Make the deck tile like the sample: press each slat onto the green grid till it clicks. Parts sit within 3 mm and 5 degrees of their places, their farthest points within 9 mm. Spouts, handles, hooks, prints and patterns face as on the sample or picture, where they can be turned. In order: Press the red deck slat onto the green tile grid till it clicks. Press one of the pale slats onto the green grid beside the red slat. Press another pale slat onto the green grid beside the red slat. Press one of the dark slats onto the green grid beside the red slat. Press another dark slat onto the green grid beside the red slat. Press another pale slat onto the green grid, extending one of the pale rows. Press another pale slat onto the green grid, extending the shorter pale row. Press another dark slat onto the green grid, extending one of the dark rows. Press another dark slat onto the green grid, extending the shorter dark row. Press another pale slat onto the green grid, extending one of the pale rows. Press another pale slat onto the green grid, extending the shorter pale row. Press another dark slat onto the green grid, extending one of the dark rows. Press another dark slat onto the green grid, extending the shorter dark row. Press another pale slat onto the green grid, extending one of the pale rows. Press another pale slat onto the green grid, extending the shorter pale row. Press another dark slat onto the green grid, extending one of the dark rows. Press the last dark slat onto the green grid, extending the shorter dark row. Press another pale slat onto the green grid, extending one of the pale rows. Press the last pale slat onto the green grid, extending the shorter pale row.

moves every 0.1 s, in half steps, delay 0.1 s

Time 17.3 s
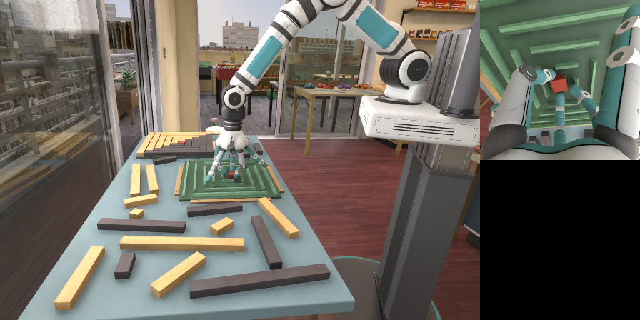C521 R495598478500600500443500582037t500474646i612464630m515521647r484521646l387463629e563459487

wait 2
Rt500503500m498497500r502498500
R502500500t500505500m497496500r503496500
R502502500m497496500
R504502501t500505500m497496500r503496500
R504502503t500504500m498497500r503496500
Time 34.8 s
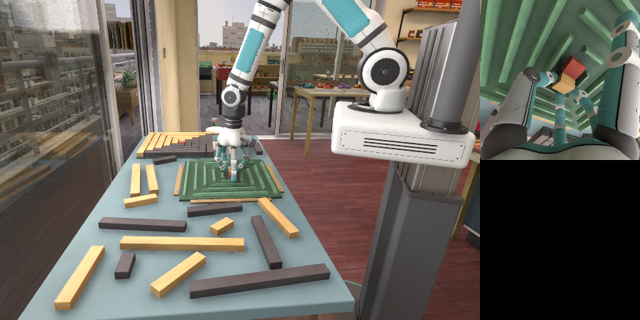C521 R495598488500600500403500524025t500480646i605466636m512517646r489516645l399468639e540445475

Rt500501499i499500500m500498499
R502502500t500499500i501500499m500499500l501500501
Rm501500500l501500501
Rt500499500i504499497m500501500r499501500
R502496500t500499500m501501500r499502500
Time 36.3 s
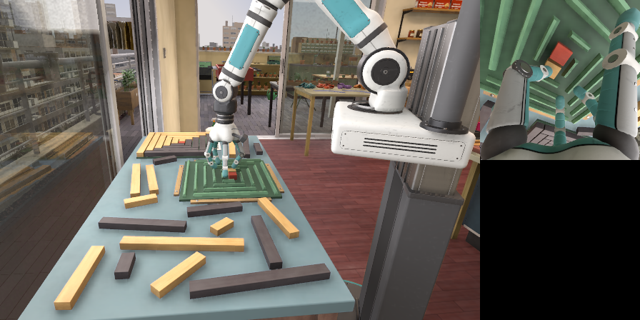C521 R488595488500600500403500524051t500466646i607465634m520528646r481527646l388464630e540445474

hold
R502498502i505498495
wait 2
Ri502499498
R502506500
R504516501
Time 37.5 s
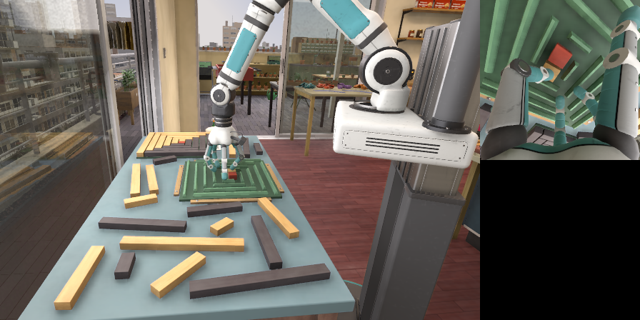C521 R488598488503600499403503524048t500471641i608465633m520528646r480527646l387463629e536448475

Rt500492508i504499496
Rt500491509
R493536505t500490509
R495530503t500489509
R497518504t500489508
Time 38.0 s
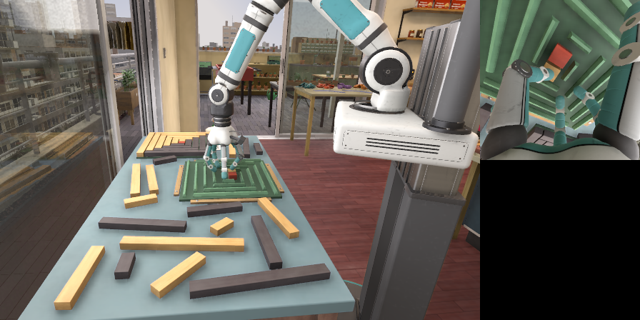C521 R488597488504600499403504524049t500470644i612464629m520528646r480527646l387463629e536449475

R500504502t500489506
R503488496t500490505
R507474485503502507500t500491503
R505464464503506505500t500499499
R505468438501510504500t500506496
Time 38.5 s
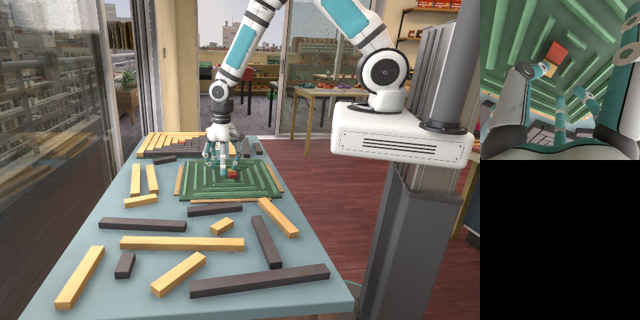C521 R487594487501600500403501525057t500458652i613463629m520528646r480527646l387463629e540445473

R505482417500514502500t500507495
R505492407500518500500t500505497
R504498403500518500500
R506500401498516502500
R506498403498516502500
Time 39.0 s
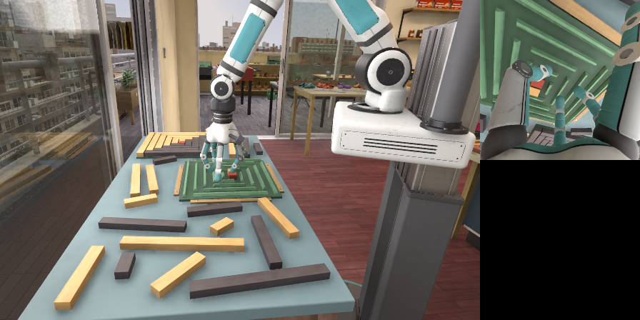C521 R488589464500600501408500538052t500466647i613463629m520528646r480527646l387463629e543441461

R506498403498518500500
R504500403498518500500
R504500403500516500500
R506498401500516500500
R506498401498518502500
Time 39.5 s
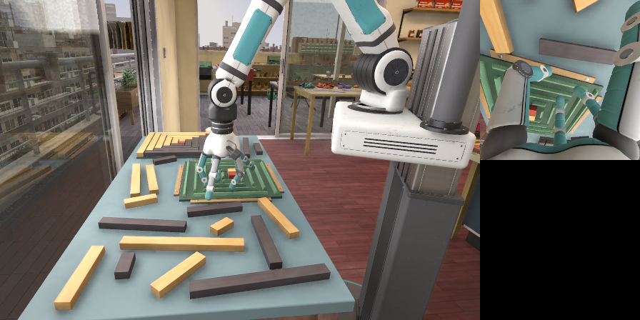C521 R489589437500600501415500553052t500466647i613463629m520528646r480527646l387463629e543441447

R506500403498518502500
R505502407498516500500
R505508419498514500500
R504514440498510500500
R504516462498506500500
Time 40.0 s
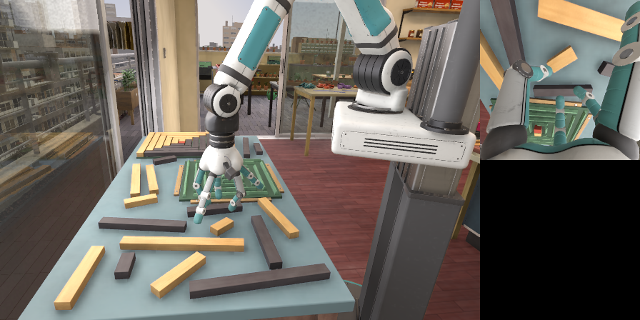C521 R490591411500600501424499565052t500466647i613463629m520528646r480527646l387463629e543444434

R503518484
R500516498
R502512502500500502500
R502506502
hold
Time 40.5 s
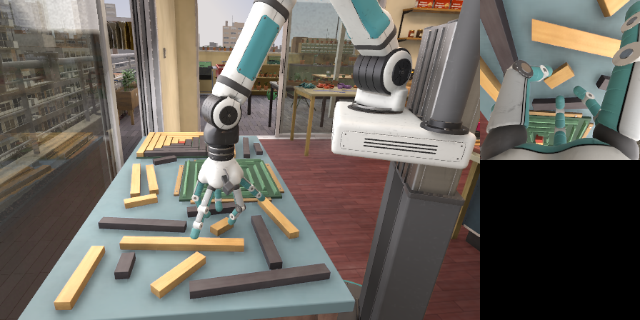C521 R490595406500600501426500568052t500466647i613463629m520528646r480527646l387463629e541447430

hold
R502514502t500502500m499499500r500499500
R504528503t500506500m497496500r503496500
R504528503t500509500m495493500r505494500
R504520501500502500500t500510500m494491500r506492500
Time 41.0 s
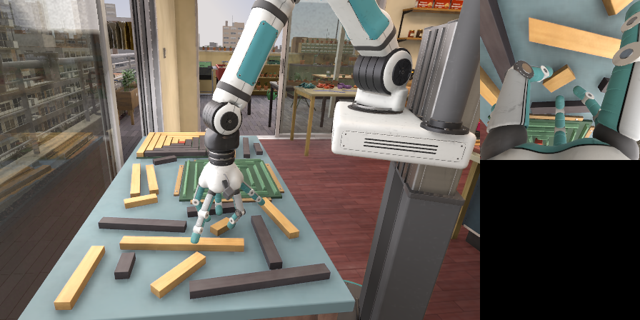C521 R490600406500600501426500568046t500470647i613463629m518525647r482525646l387463629e538450429

R504510501t500508500m494491500r507491500
Rt500506500m497496500r503496500
Rt500503500m497495500r503496500
Rt500505497i499500501m498497498r501497498
Rt500511494i496501504m495492495r505492495l503501503
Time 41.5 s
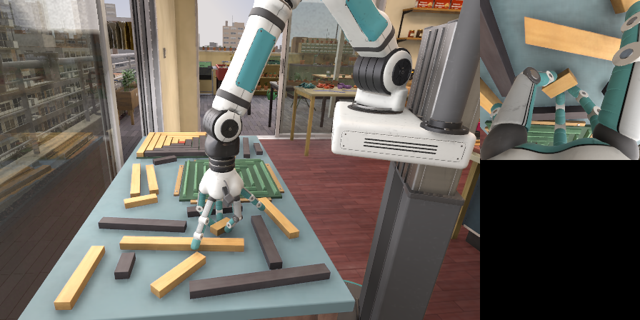C521 R490602406500600501427500568029t500478648i613463629m513518647r487518647l387463629e537451429

Rt500516491i494502505m492488492r507488493l506502505
R502496502t500517491i494502505r507488493l506502505
R502490502i494502505m495488494l506502505
R502478500t500517491i494502505m497488495r503489495l506502505
R504466503i494502505m499488495l506502505
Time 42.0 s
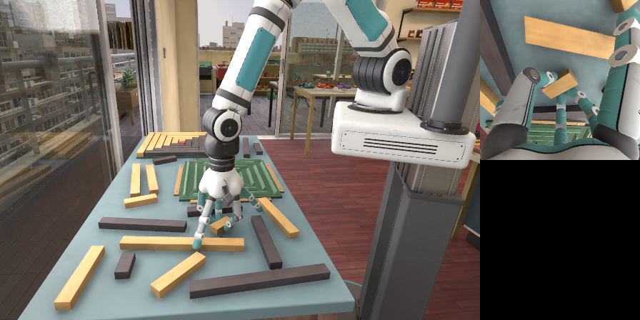C521 R490601406500600501427500568023t500479646i606465635m508517645r491517645l394465635e538451429

R502456509500496500500i494502504r502488495l506502504
R502452521500492500500i495502503r501488495
R500456549500484500500
R499466575500476500500i495502503m500487495r500487495l504501503
R497480593500470500500i494502503l505502503
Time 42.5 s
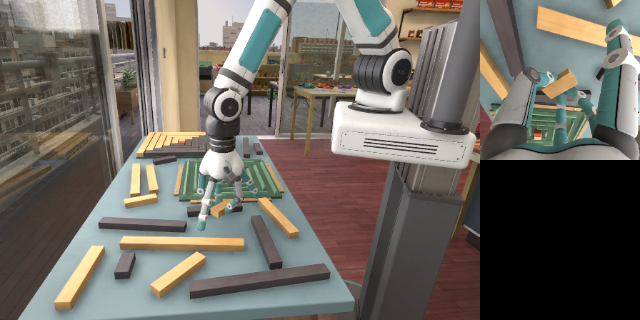C521 R490590412500600501422500563023t500479647i598468641m509517645r491517645l401468640e544444435

R499492604500468500500l504501502
R498498608500466500500i496501502l500500499
R498498608500464500500i496501502m500486494l501500500
R498498608502464500500m501486494r500487494l503501502
R498498608502466500500l505502502
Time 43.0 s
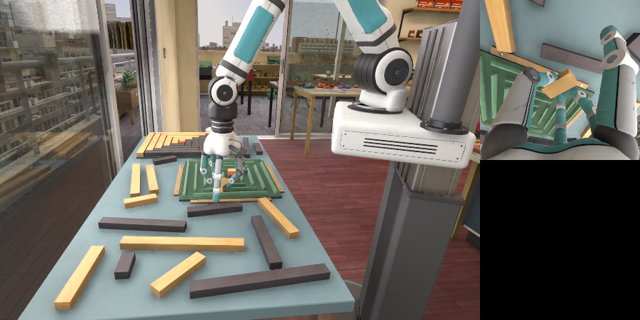C521 R489588442500600499406500533023t500479647i590471645m510516646r490516645l406469643e544440452

R498498606502466500500r499487495
R498498606502464500500
R498502606502464500500
R498506600502468500500t500518490m502487495r498487496l501500501
R498512579502474500500
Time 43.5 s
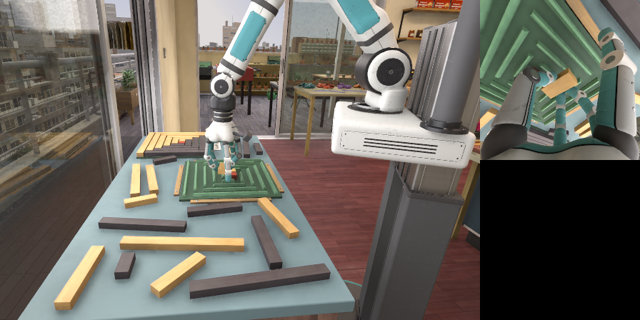C521 R488588469500600500400500504023t500479647i589471645m510516645r490516645l410471645e543440463

R501520555502482500500
R502524529502490500500
R502522511m503486495r497487495
R502518502500500500500
R500512500
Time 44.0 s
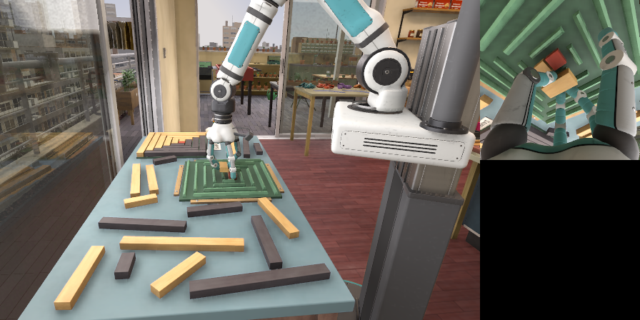C521 R487594482500600500401500489023t500478647i589471645m510516646r490516646l411471645e540444470

R502506500
hold
Rt500519489m503487495r495487495
hold
Rt500514492m499493497r500493497
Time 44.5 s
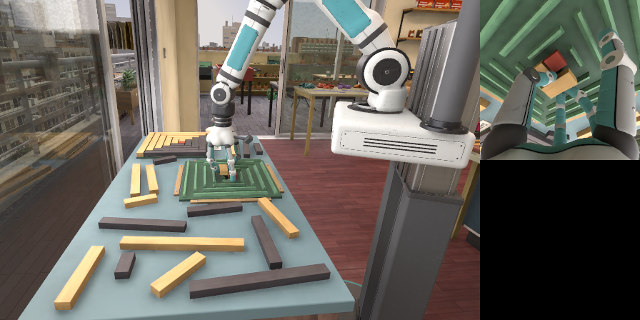C521 R487596482500600500401500489023t500478647i589471645m511515646r490516645l411471645e538446470

R504502499t500505498m501497499r499497499
R506504499500502500500t500499500m501500500r501500500
Rm501500500r499500500
R504502501t500499500m501500500r499500500
Rt500498500m501500500r498500500
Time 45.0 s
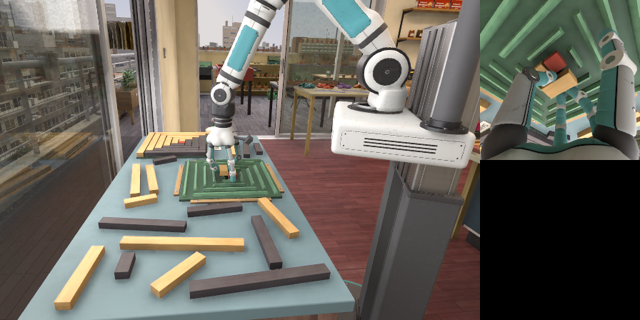C521 R487596482500600500401500490026t500477647i589471645m511518646r490518646l411471645e538446470

Rt500496501m503501500r497501500
R500496500t500492501i508497496m506505500r494505500l492497496
R494492499t500487500i513496492m509509499r491509500l487496492
R480492498t500489500i515495491m507509500r492509501l484495489
R467494499t500495500i513496491m504506501r496505501l487496491
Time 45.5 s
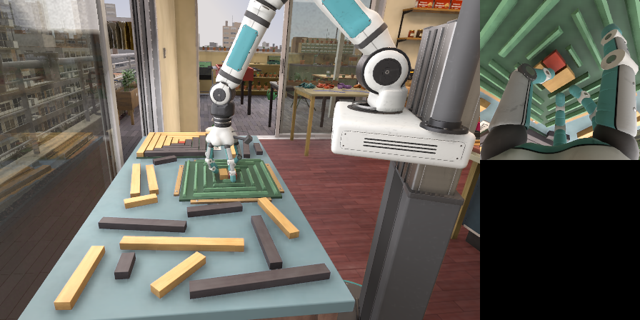C521 R486596481500600500401500490040t500470647i595469642m516522646r484522646l405469642e538446470

R469498500t500500499i511497491l488496491
R480504500t500501500i505498495
R490514500t500501500i503499498
R498522500l498499498
R502536500i504499497
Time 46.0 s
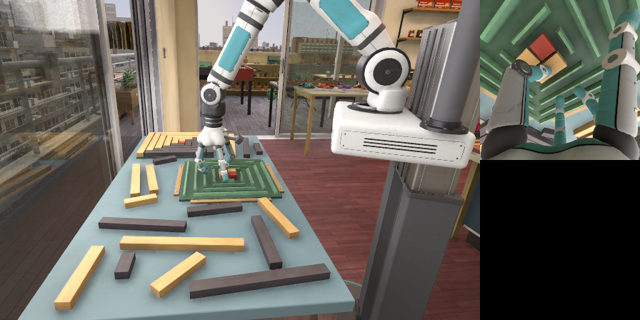C521 R480596481500600500401500490052t500466646i607465634m520528647r480527647l389464631e535449470

R500550500i504499496
R498550502i503499497
Rt500497505i503499497
Rt500495507i503499497
Rt500494508i504499496
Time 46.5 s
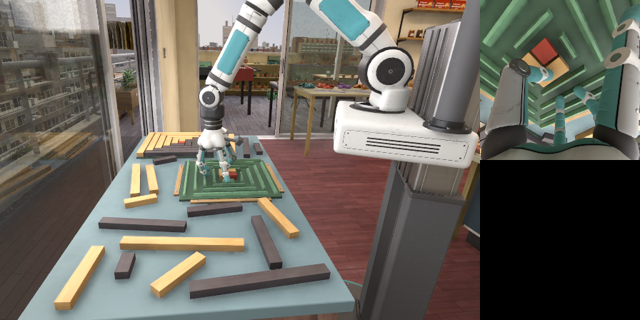C521 R481598481505600501401505490049t500470641i610464632m520528647r480527647l388463629e532451470

Rt500493509
R494536499
R496528499t500492508
R498514500
R500498498t500493505
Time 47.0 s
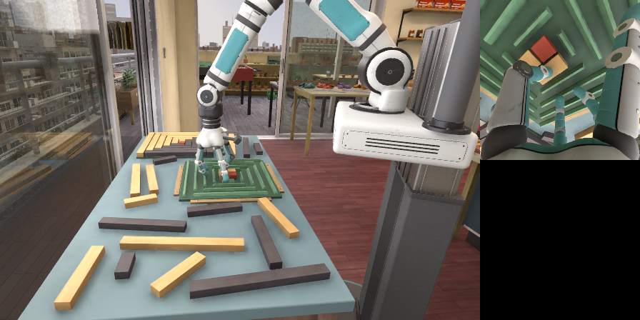C521 R480597481505600501401505490051t500468647i610464631m520528647r480527647l388463629e533451470

R500482492
R498468481
R491464457t500502498
R481472433t500504496
R473486415t500504496
